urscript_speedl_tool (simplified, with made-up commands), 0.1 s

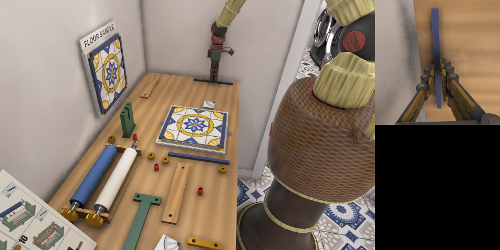R 172 620 1234, 0 100 -1, -18 -1 -98, 12. Base. Camera 646, 2 62 79, 100 -3 0

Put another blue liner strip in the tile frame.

speedl(in_tool([0.004, 0.007, -0.058, 0.00, 0.00, 0.00]), a=5)
rq_move(243)
set_base([0.000, 0.000, 0.00])
